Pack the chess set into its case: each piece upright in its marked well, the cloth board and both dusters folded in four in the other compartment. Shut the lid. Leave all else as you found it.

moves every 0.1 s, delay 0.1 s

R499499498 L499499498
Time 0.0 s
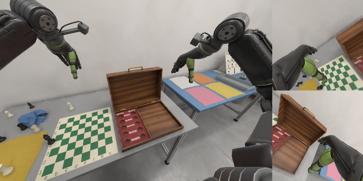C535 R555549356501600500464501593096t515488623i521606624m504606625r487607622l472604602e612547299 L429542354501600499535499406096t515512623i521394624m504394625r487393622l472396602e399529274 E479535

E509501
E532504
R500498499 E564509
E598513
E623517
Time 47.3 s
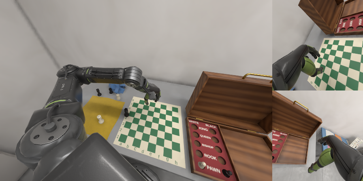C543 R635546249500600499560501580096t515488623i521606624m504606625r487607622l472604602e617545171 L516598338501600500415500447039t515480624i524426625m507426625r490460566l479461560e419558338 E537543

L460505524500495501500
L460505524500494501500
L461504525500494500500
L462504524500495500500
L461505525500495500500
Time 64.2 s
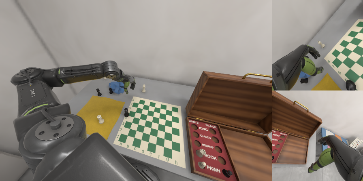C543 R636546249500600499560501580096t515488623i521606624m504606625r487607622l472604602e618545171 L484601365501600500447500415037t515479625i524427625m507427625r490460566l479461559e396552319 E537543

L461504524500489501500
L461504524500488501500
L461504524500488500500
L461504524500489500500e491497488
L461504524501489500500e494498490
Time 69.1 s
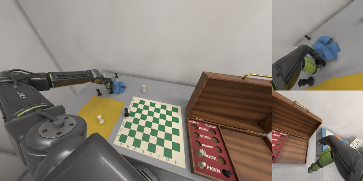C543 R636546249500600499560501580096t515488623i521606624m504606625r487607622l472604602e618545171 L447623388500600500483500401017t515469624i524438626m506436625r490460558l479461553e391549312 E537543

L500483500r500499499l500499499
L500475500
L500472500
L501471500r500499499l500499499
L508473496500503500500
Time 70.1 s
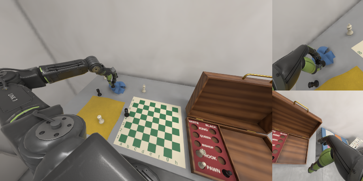C543 R636546249500600499560501580096t515488623i521606624m504606625r487607622l472604602e618545171 L459600382500600500462500407017t515469624i524438626m506436625r490458556l478459551e391548311 E537543

L534486480500514500500
L538493475500512500500
L541498471500511500500
L541499470500511500500
L541499470499511500500
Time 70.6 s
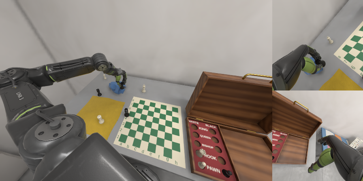C543 R636546249500600499560501580096t515488623i521606624m504606625r487607622l472604602e618545171 L479596370500600501441500419017t515469624i524438626m506436625r490458556l478459551e396551318 E537543

L540500470499510500500
L541500470500510500500
L540499470500510499500
L540499470500511499500e528507524
L540499470500511500500e533505525
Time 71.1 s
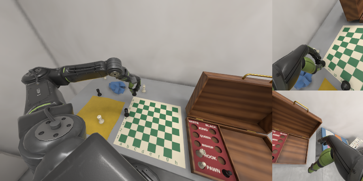C543 R635546249500600499560501580096t515488623i521606624m504606625r487607622l472604602e618545171 L500596353500600500427500432017t515469624i524438626m506436625r490458556l478459551e408556330 E537543

L540499470500510500500
L540499470499510500500
L540499470500511500500
L540499470500511499500
L540499469500510499500
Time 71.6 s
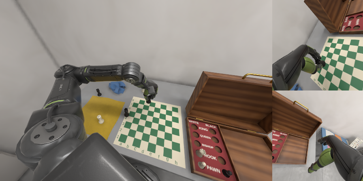C543 R635546249500600499560501580096t515488623i521606624m504606625r487607622l472604602e617545171 L522596337500600500415500448017t515469624i524438626m506436625r490458556l478459551e429560342 E537543

L539499469500508500500
L539500468500506500500e553502511
L538500468500504499500
L537500468
L536500467500502500500
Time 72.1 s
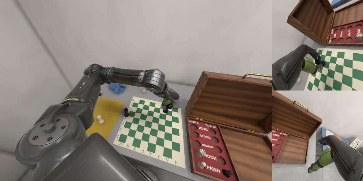C543 R635546249500600499560501580096t515488623i521606624m504606625r487607622l472604602e617545171 L543596320500600500409500458017t515469624i524438626m506436625r490458556l478459551e458562347 E537543

L536500467500502500500
L537499467500502499500
L536500467500503499500e551497487
L536500467
L536500467500502499500
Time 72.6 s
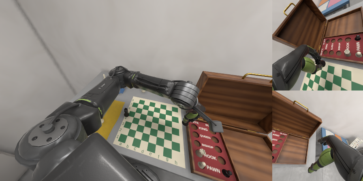C543 R635546249500600499560501580096t515488623i521606624m504606625r487607622l472604602e617545171 L564596303500600500407500462017t515469624i524438626m506436625r490458556l478459551e485562342 E537543

L537500467500502499500
L535501469500502499500
L532504470500502499500
L529508472e532501476
L526511473e530496476
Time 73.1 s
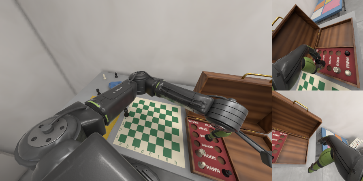C543 R635546249500600499560501580096t515488623i521606624m504606625r487607622l472604602e617544172 L583598286500600500406500465017t515469624i524438626m506436625r490458556l478459551e506563330 E537543

L525511474e527491477
L525512475t502490498r499499500e526494475
L520513480e520499479
L510517488e511506487
L503519495e504512493
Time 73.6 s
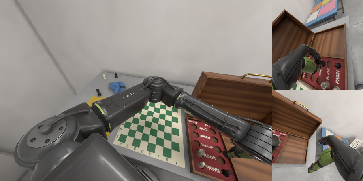C543 R635546250500600499560501580096t515488623i521606624m504606625r487607622l472604602e617545172 L595606273500600500406500465017t515469625i524438626m506436625r490457556l478459551e517561320 E537543

L500520499e501517495
L498519500e499517497
L498515500e499515497
L499508499
L499503500
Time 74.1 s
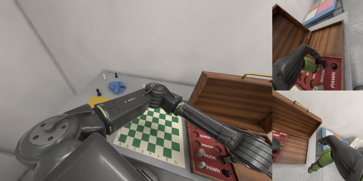C543 R635546250500600499560501580096t515488623i521606624m504606625r487607622l472604602e617545172 L596616273500600499406500465017t515469625i524438626m506436625r489457556l478459551e517569318 E537543

L498500500
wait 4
L498498500
hold
hold
hold
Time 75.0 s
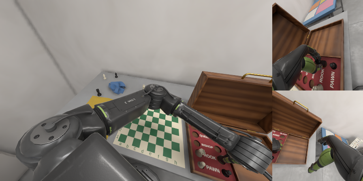C543 R635546250500600499560501580096t515488623i521606624m504606625r487607622l472604602e617545172 L596616273501600500406500465017t515469625i524438626m506436625r489457556l478459551e516569319 E537543

L499501500
L499502500
L498504499
L498506499
L499506500
L499506500
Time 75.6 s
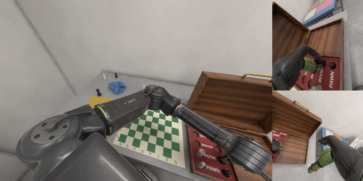C543 R635546250500600499560501580096t515488623i521606624m504606625r487607622l472604602e617545172 L596619273500600500406500465017t515469625i524438626m506436625r489457556l478459551e516571318 E537543

L499505500i499506498m500504499
L499503500
hold
hold
hold
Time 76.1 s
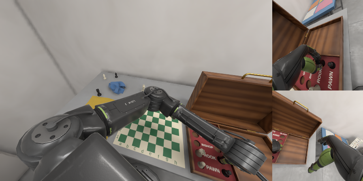C543 R635546250500600499560501580096t515488623i521606624m504606625r487607622l472604602e617545172 L596621273501600500406500465017t515469625i524438626m506436625r489457556l478459551e516572318 E537543

Lt500495499i500503499m500502499
Lt499500500i500501500m500501500
Lt500502500i500498500m500498500
Lt500504500i500496500m500496500
Lt500509500i500490500m500490500r500501502l500501501
Lm500493500r500500504l501503503
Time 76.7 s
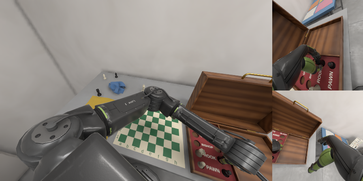C543 R635546250500600499560501580096t515488623i521606624m504606625r487607622l472604602e617545172 L596621273500600500406500465028t515474625i524433626m506431625r489457557l478459551e516572318 E537543

Lt500504500i499495500m500498500r500501504l501502505
hold
Lr501503504l500500502
Lt500499500i500501500r500501505l500500502
Lr500501504
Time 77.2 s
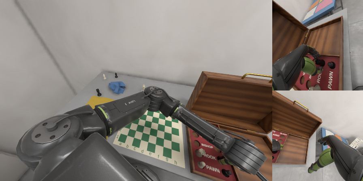C543 R635546250500600499560501580096t515488623i521606624m504606625r487607622l472604602e617545172 L596621273501600500406500465035t515478625i523428626m506428625r490460564l478461556e516572318 E537543

Ll501500502
Lt500500499r500500501
Ll500500502
hold
L498496500
L498490500
L499482500
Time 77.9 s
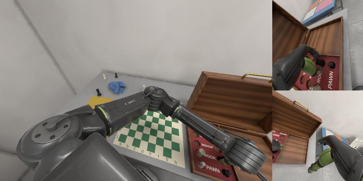C543 R635546250500600499560501580096t515488623i521606624m504606625r487607622l472604602e617545172 L596619273501600500406500465034t515478624i523429626m506429625r490460566l478461559e516571318 E537543

L499475499
L495472503e501483504
L488473510
L479476520
L470479528500500501500e476483527
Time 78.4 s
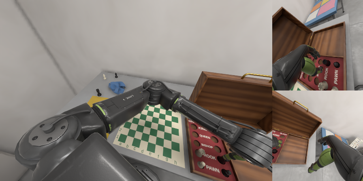C543 R635546250500600499560501580096t515488623i521606624m504606625r487607622l472604602e617545172 L591607277501600500406501465034t515478624i523429626m506429625r490460566l478461560e513564324 E537543

L465480533e469483530
L464480533e465488529
L464484534500499500500e462492527
L463490535500496501500e461495524
L463494536500494501500e458497522
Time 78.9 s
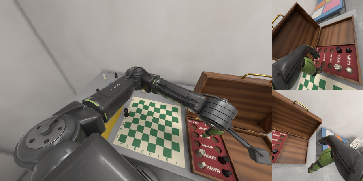C543 R635546249500600499560501580096t515488623i521606624m504606625r487607622l472604602e617545172 L573598295500600500407500463034t515478624i523429626m506429625r490460566l478461560e493558339 E537543

L463497537500493500500
L463498538500493500500
L463498537500493501500
L463497537500493501500t500499500i500501500m500501500
L463497537500493500500
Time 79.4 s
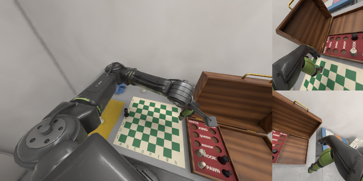C543 R635546249500600499560501580096t515488623i521606624m504606625r487607622l472604602e617545171 L554597315500600500413500451034t515478624i523429626m506429625r490460566l478461560e469559347 E537543

L463497537500493500500e452496503
L463498537500493500500e451494500
L463498537500493501500
L463497537500492500500
L462497537500492500500
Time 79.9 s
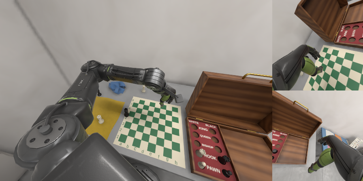C543 R635546249500600499560501580096t515488623i521606624m504606625r487607622l472604602e617545171 L535596335500600500420500440033t515477624i523430626m506429625r490460566l478461560e442557346 E537543

L462498537500492500500
L461499535500492500500
L461499534501491500500
L460499534501491500500
L460500533501491500500
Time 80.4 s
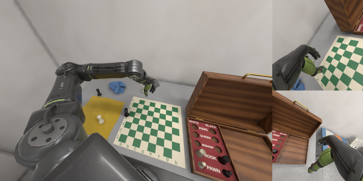C543 R635546249500600499560501580096t515488623i521606624m504606625r487607622l472604602e617545171 L514596354501600500430501428033t515477624i523430626m506429625r490460566l478461560e420556339 E537543

L460501533501490500500
L460500534501490499500
L460500533501490499500
L460500533501490500500
L461500533501491500500
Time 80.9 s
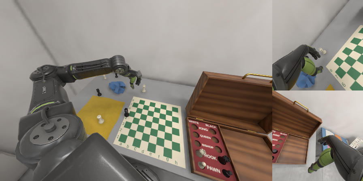C543 R636546249500600499560501580096t515488623i521606624m504606625r487607622l472604602e618545171 L493596373501600502445502417033t515477624i523430626m506429625r490460566l478461560e406555329 E537543

L461500534501491500500
L460500534501490500500
L460500533501490499500
L461500533501490499500
L461500534501490500500
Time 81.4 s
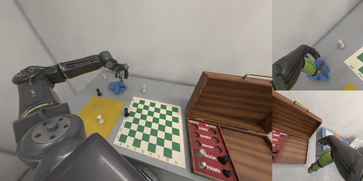C543 R636546249500600499560501580096t515488623i521606624m504606625r487607622l472604602e618545171 L472597391502600503460504408033t515477624i523430626m506429625r490460566l478461560e399553322 E537543

L462501533501491500500
L463502532502491500500
L465504531502491500500
L466505530502490500500
L467505530501490500500
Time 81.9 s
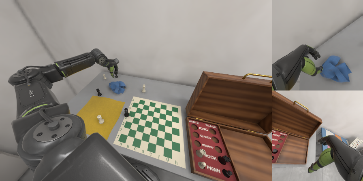C543 R636546249500600499560501580096t515488623i521606624m504606625r487607622l472604602e618545171 L453599409502600506477506403033t515477624i523430626m506429625r490460566l478461560e399553322 E537543

L467505530502491500500
L467505530502491500500
Re499500500 L466505531502491500500e510501510
L467506531502491500500e512501513
L468504530502490500500
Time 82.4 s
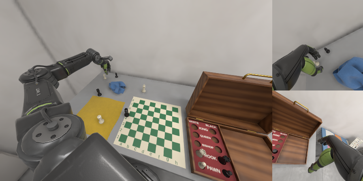C543 R636546249500600499560501580096t515488623i521606624m504606625r487607622l472604602e618545171 L435602426501600508494508401033t515477624i523430626m506429625r490460566l478461560e404554327 E537543

L467505530501490501500
L467505530502491501500
L474510524502493501500
L486518513501496500500
L496520504501498500500
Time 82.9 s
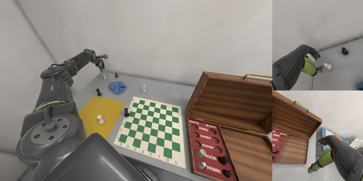C543 R636546249500600499560501580096t515488623i521606624m504606625r487607622l472604602e618545171 L420608439500600509507509401033t515477624i523430626m506429625r490460566l478461560e415558335 E537543

L500517500
L500510499
L500504499
hold
hold
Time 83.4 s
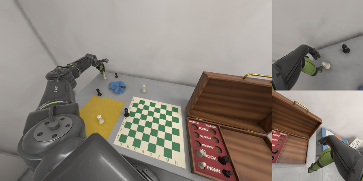C543 R636546249500600499560501580096t515488623i521606624m504606625r487607622l472604602e618545171 L420614439499599510508510401033t515477624i523430626m506429625r490460566l478461560e415560335 E537543

hold
hold
hold
L501498498
L502498498
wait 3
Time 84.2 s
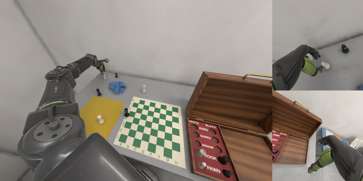C543 R636546249500600499560501580096t515488623i521606624m504606625r487607622l472604602e618545171 L421614439499599510508510401033t515477624i523430626m506429625r490460566l478461560e415560335 E537543

L500501499t500498500i500503500m500501500
L500504499t500494499i500505499m500504499r500500498l501499498
L501508499t500499500i500502500m500501500r501500500l501500500
L501510500t500500501i500499500m500501500r500500501
L500511500r500500501
L500512499
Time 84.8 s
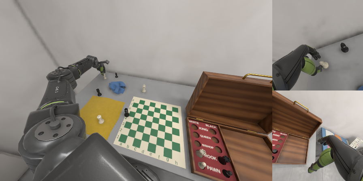C543 R636546249500600499560501580096t515488623i521606624m504606625r487607622l472604602e618545171 L421618439499599510508510401028t515475625i523432626m506432625r490460566l479461559e416562335 E537543

L500509499
L500506499
L500502499
hold
hold
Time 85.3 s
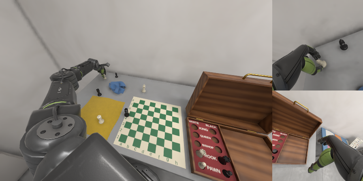C543 R636546249500600499560501580096t515488623i521606624m504606625r487607622l472604602e618545171 L421622439499599510508510401028t515475625i523432626m506432625r490460566l479461559e417563336 E537543

Lt500493499i500506500m500505500
hold
Lt500494500i500506500m500505500
Lt500496500i500506500m500505500
Lt500496500i500506500m500505500
Lt500495500i500506500m500505500
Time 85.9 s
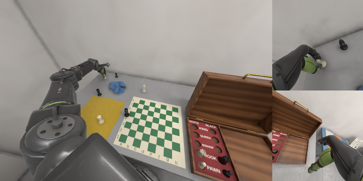C543 R636546249500600499560501580096t515488623i521606624m504606625r487607622l472604602e618545171 L421622439499599510508510401012t515467625i524440626m506439625r490460566l479461559e417563336 E537543

Lt500501500i500501499m500505500
Lt500501500m500505500
Lm500505500
Lt501494499i500503500m500500499
Lt501489497i499505499m500501498r500500498l500499498
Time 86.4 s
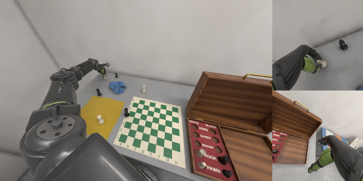C543 R636546249500600499560501580096t515488623i521606624m504606625r487607622l472604602e618545171 L421622439499599510508510401010t515468625i524442625m507445626r490460566l479461559e417563336 E537543

Lt500492498i499504499r500500497l500500497
Lr500500497
Li499505498m499503499r500500497l500500498
Lt501494498r500500497l501499498
Ll501499498
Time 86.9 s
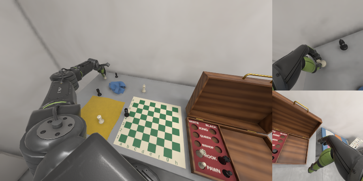C543 R636546249500600499560501580096t515488623i521606624m504606625r487607622l472604602e618545171 L421622439499599510508510401007t515466624i524442625m506445625r490460562l479461556e417563336 E537543

hold
L500498499i499504499m500501499r500499498l500499499
L500493499
L500486499
L500478499
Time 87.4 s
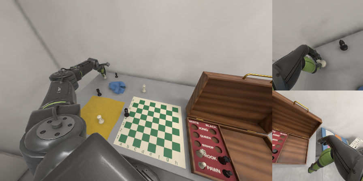C543 R636546249500600499560501580096t515488623i521606624m504606625r487607622l472604602e618545171 L421620439499599510508510401007t515466624i524442626m506445624r490459559l479459554e416562335 E537543

L500472499
L501470498
L504472494500502500500
L517478483500506500500
L530484471500509500500
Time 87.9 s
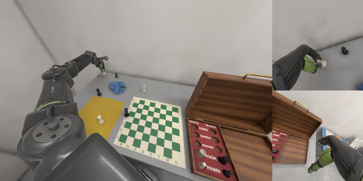C543 R636546249500600499560501580096t515488623i521606624m504606625r487607622l472604602e618545171 L424606436500599510504510401007t515466624i524442626m506445624r490459559l479459554e411557332 E537543

L535487465500511500500i499505498m501501500r499499499l500500499
L537487463499511500500t501492498i499506498
L538488464499511500500m500502500r500499498l500500499
L538489464499512500500t501491498i499506498r500499498l500499499
L538488464499512499500l500499498
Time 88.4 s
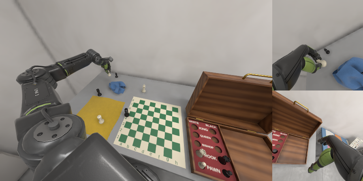C543 R636546249500600499560501580096t515488623i521606624m504606625r487607622l472604602e618545171 L443600418501599510484510402006t515465624i524443625m506445625r490458557l478459552e400554323 E537543

L537488465499512499500m500502499
L537490464500512499500
L538492464500512500500
L538495465499511500500
L539497465499511500500
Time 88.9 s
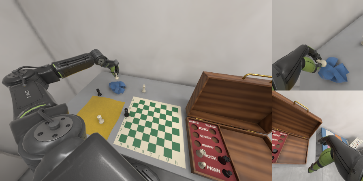C543 R636546249500600499560501580096t515488623i521606624m504606625r487607622l472604602e618545171 L463596399503599510464510407006t514465624i524443625m506445625r490457557l478458551e397552319 E537543

L538499465499512499500
L538499465499512499500
L538498465500512500500
L539498464500511500500t501493498
L538499465499511500500
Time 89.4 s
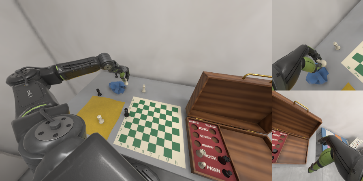C543 R636546249500600499560501580096t515488623i521606624m504606625r487607622l472604602e618545171 L484595380505599509445510417006t514465624i524443625m506445625r490457557l478458551e399553322 E537543

Re499500500 L538499465499512500500t502492498i498507498e512502513
L538499465500512500500e514502515
L538498466500511499500t502493498i499506498m500501499e518502517
L537499465499511499500t501494498i499505498l501501501e520503517
L538498465500512500500r500500501
